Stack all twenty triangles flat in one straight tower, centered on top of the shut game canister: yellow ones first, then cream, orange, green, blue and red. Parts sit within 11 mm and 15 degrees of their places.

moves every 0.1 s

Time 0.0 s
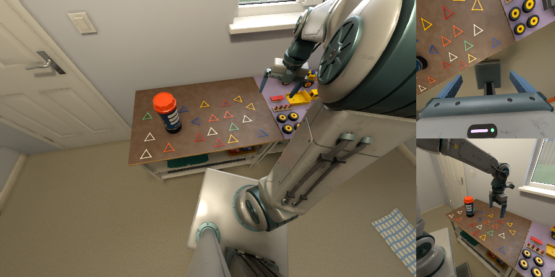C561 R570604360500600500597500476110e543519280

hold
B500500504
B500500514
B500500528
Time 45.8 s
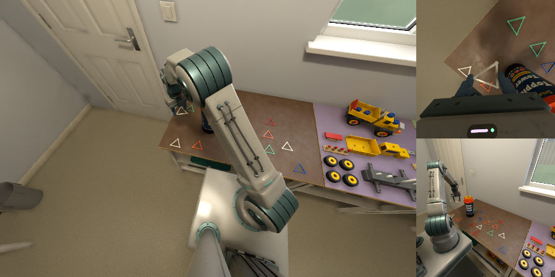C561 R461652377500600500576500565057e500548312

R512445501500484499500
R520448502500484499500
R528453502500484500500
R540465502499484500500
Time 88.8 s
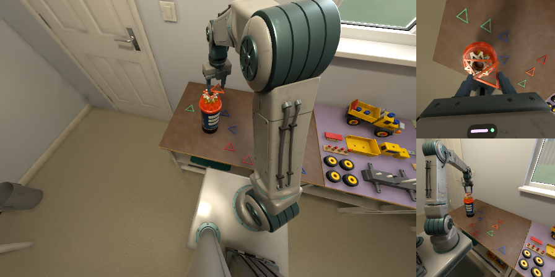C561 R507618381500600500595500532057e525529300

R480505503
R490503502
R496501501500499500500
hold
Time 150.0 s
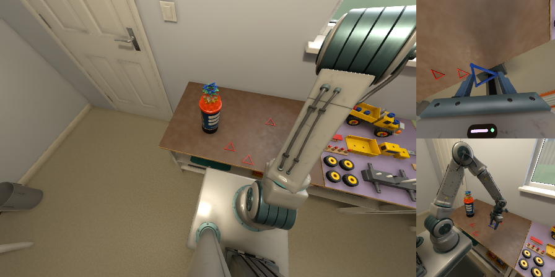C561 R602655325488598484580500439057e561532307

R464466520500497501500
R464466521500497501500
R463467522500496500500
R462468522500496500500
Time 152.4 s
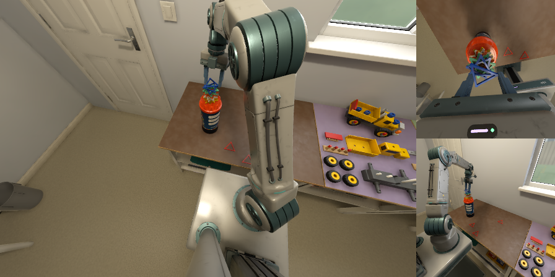C561 R505610380492598481593500462057e523533306

hold
hold
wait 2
R500506500
R500512501
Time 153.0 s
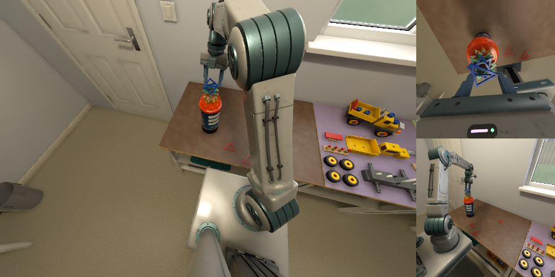C561 R505611381492598481593500462057e522534307

R500511501
R500507500500500500517
hold
R500501500
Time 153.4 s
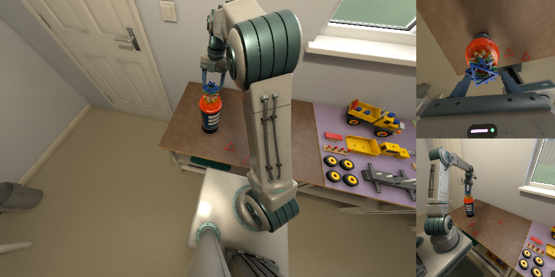C561 R505614381492598481593500462074e522534308

hold
hold
hold
R501492500
R502484498500499500500
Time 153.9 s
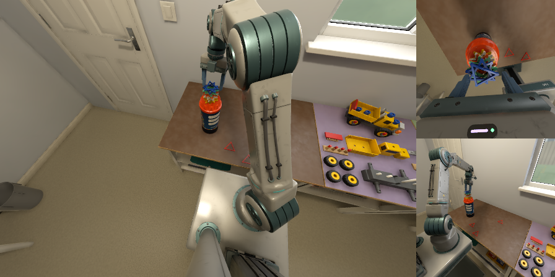C561 R505613381492598481593500462074e522534308

R510481486500497500500
R519484473500494500500
R527489462500492500500
R531496457500490500500
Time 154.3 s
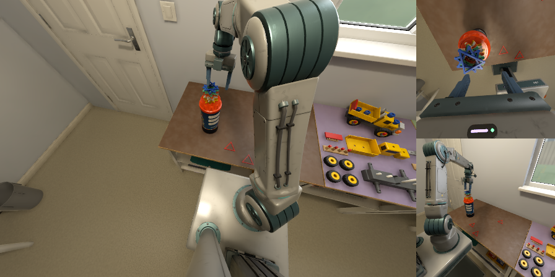C561 R512607371494598481595500469074e527527298

R531511457499490500500
R529526460499490500500
R523539467499490500500
R518546474500489500500
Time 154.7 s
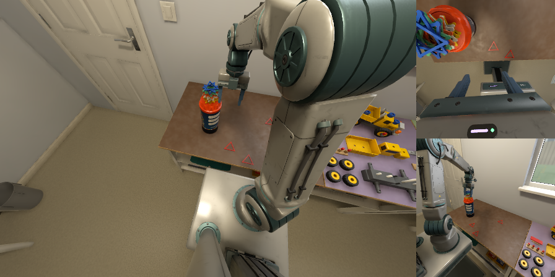C561 R523614356496598480598500482074e534522287

R515550480500489499500
R513553484500490499500e492506514
R510555488500490500500
R507555490500490500500
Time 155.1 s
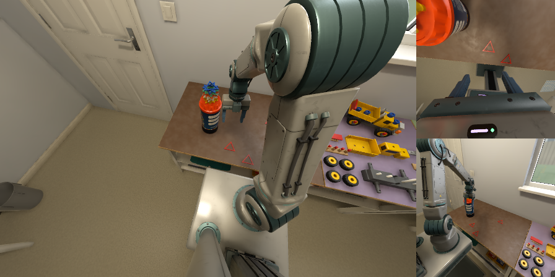C561 R529639347500598479600500499074e531524293

R507556492500490500500
R506556493500490500500
R505556494500490500500
R504556495500490500500
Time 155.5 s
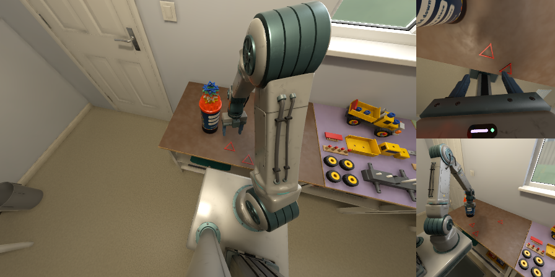C561 R532663344503598479599500514074e528532307

R503556496501490500500
R503555497501490500500
R502546497500492500500
R502535498500494500500
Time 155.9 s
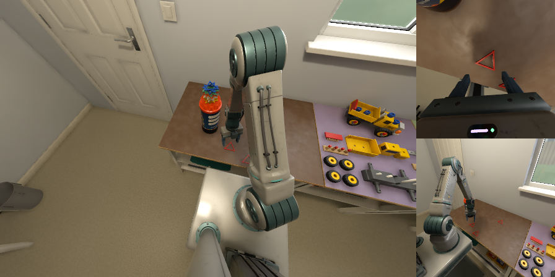C561 R533686342506598479596500528074e526546323

R501522499501496500500
R500512500501498500500
hold
R500501500
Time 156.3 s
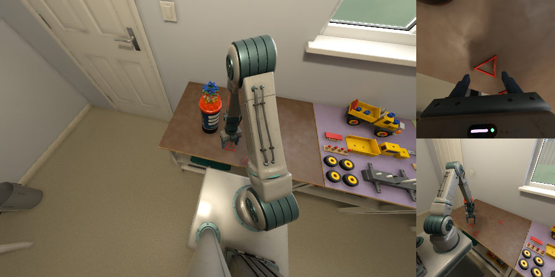C561 R533692342507598480595500531074e525551328

hold
hold
hold
R500511500500502500500
R500521500500504500500
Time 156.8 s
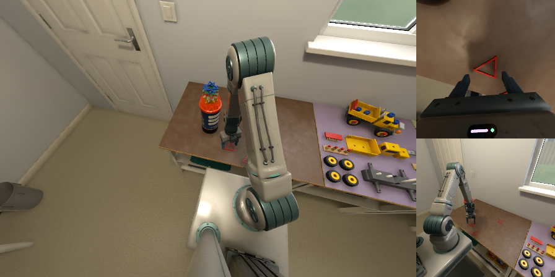C561 R533695343507598480596500530074e525552329

R500520501
R500512500
hold
hold
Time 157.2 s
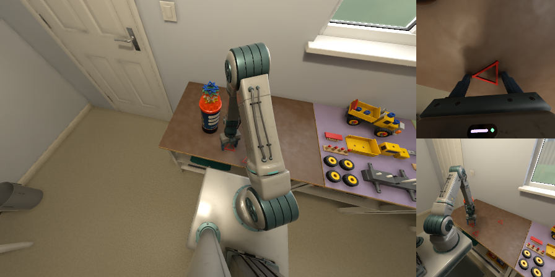C561 R533700342506598480596500528074e525557333

R500500500
R500500500500500500477
hold
hold
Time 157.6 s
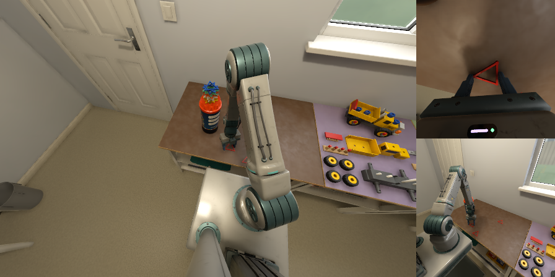C561 R533700343506598480596500528057e525557333

hold
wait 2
R500490500500500500490
R500479500
R500468501500496500500e497475479
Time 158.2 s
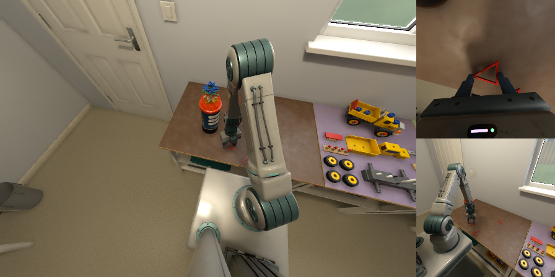C561 R533694343506598480596500528056e525553330

R499460501500492500500e496470472
R498451503500488500500e498465465
R498445503499486500500e502464460
R498443503499485500500e505466458
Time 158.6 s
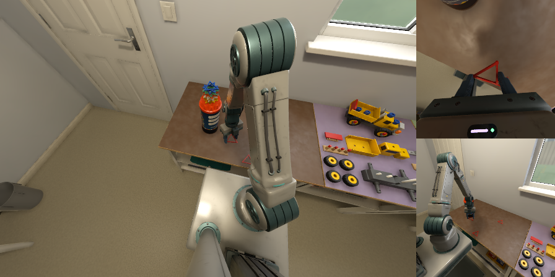C561 R532676344509598482590500543056e525539316

R498443504500485500500
R497443506500485500500
R496443507499485500500
R494443508499485499500
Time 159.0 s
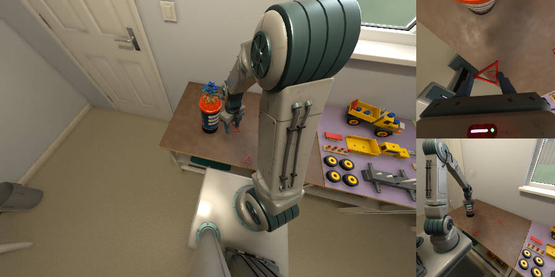C561 R531648346513598484577500564056e529527298

R493444509500485499500
R491444512500485500500
R489445515500486500500
R486448519500486500500
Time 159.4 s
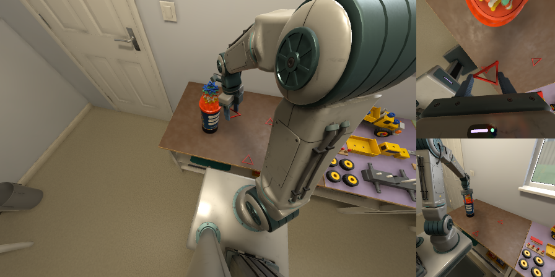C561 R527625352517598488562499578056e534522286

R482451523499485500500
R477457530499485500500
R472466536500485500500
R467479541500485500500
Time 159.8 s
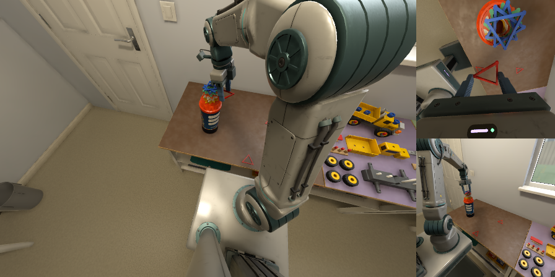C561 R519609362519598490546500589056e532522288

R464491542500485500500
R469501537500487500500
R477506529500490500500e483515523
R486506518501494501500
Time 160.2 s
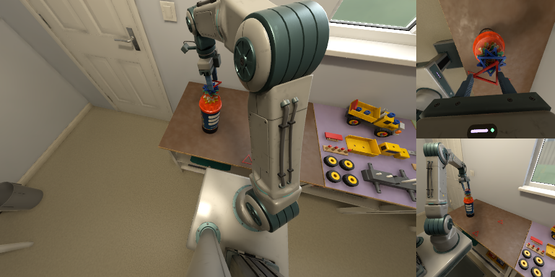C561 R506607377521598493529500596056e524530301

R492504510
R497502504501499500500
hold
hold
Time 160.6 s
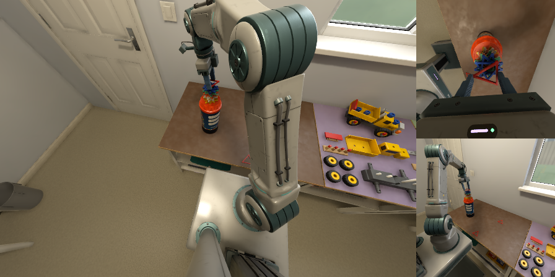C561 R504609380520598495526499597056e523531303

hold
R500500500
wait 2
R500506500
R500511500
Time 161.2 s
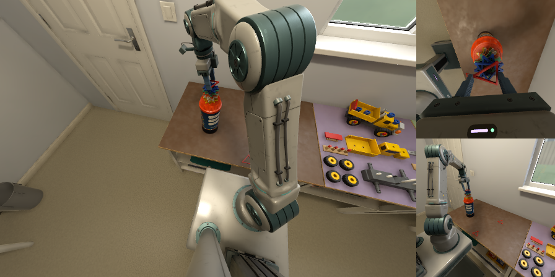C561 R504610380520598495526499597056e522531303

R500511500
R500507500500500500517
R500503500
hold
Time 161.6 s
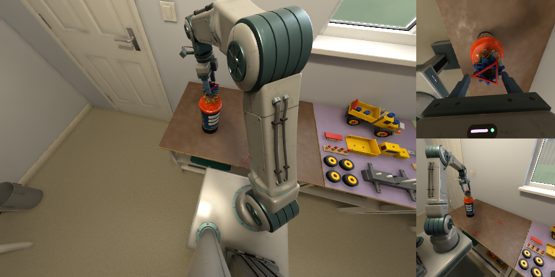C561 R504613380520598495526500597073e522532304

hold
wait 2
R500492500
R502485498
R511484488499504500500
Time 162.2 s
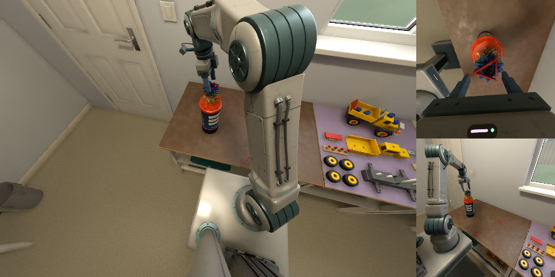C561 R504609379520598495526500596073e523531303

R523489477499507499500
R532494468499510498500
R535499463499512498500
R536506462499513498500
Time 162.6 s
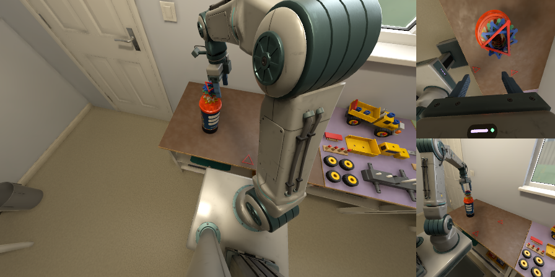C561 R517608366521597490541500591073e529525293

R536513463499512498500
R534521465499512498500
R531527467498512498500
R528532469498512498500
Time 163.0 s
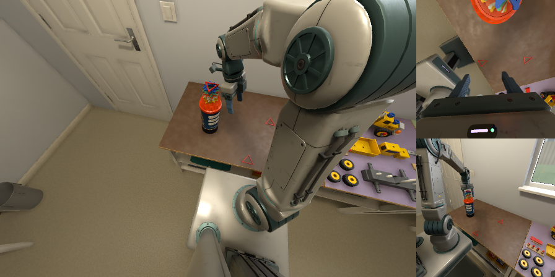C561 R530616353522597486555500584073e535521284

R527535471498513498500
R525538473498513498500
R522541476498512498500
R520543478498512498500
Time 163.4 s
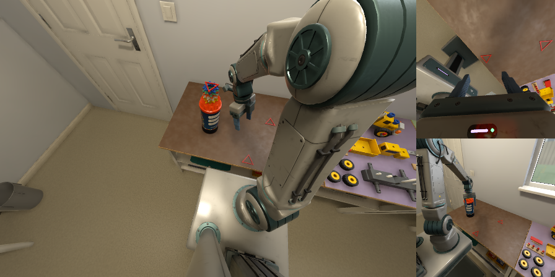C561 R542634340521595478571500570073e536521285

R519544479499512498500
R518545480499512498500e492511525
R517546481498513499500
R515547483498513499500
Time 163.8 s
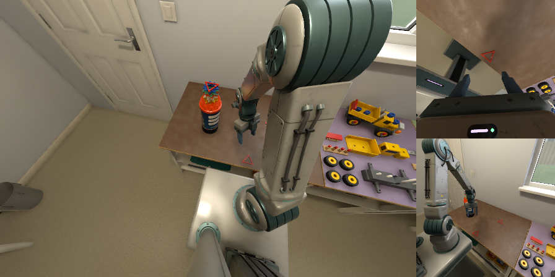C561 R549654332518594472583500556073e534525296

R515547484498512499500
R514547484498512499500
R513548485498512499500
R512549486499512499500
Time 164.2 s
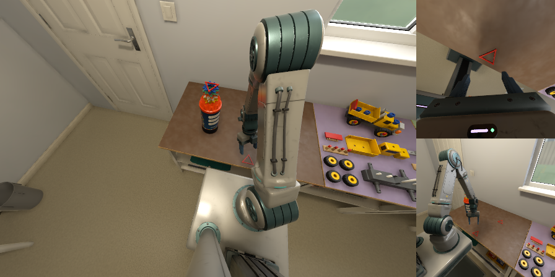C561 R555674325515593466592500540073e533536314

R511547487499512499500
R509540489499511499500
R506531493499508500500
R504519496499505500500
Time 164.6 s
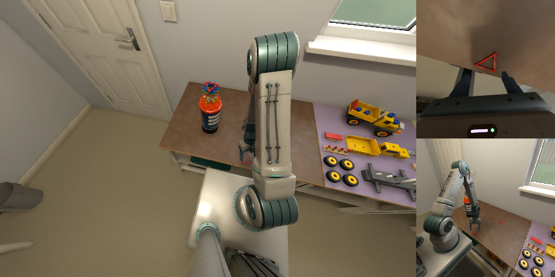C561 R558690321510592462596500527073e537549329

R502510497
R500504498
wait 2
R501500500
hold
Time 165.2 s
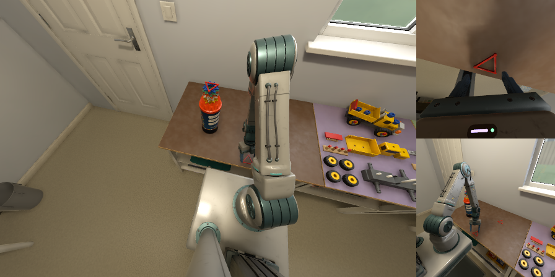C561 R559692320510592462597500526073e538552331

hold
hold
R500511499500499500500
R501522498500498500500
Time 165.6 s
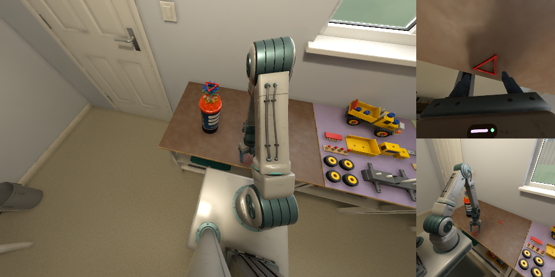C561 R559695320510592462596500527073e538553332

R501521499
R500512500
R500504500
R500501500
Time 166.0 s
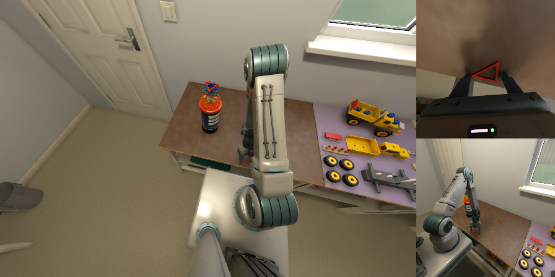C561 R559700320511592462596500527073e538559336

R500500500500500500477
R500500500
hold
hold
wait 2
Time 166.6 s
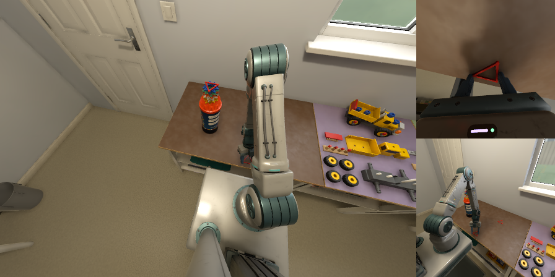C561 R559700320511592462596500527057e538559336

R500490500500500500490
R500480500
R497470503500501500500
R493463507500503500500
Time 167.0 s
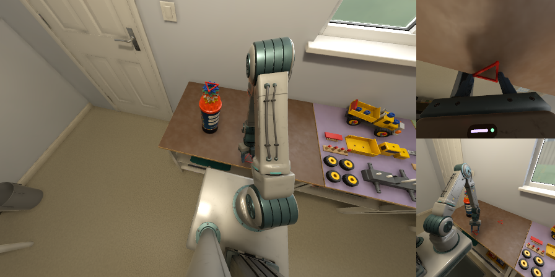C561 R558692321511592462596500527056e538552331

R489455511500504500500e490465467
R487451513500505500500e490465463
R486449514500505500500e493468461
R486449515499505500500
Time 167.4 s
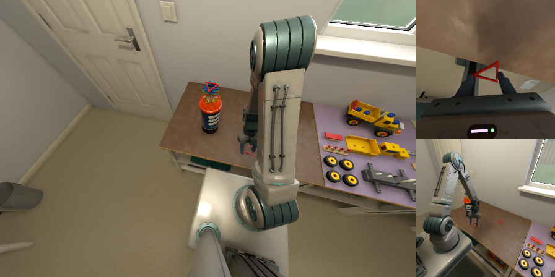C561 R554675325508592462598500521056e534537316

R485449516499505500500
R484450517499505500500
R483451518500505500500
R482451519500505500500
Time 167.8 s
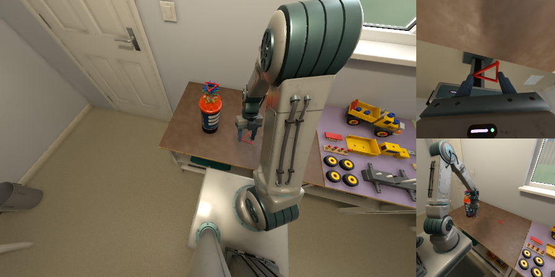C561 R547651333505592461599500513056e534528301

R481452520500505500500
R480453522499505500500
R479455523499505500500
R477456525500505500500
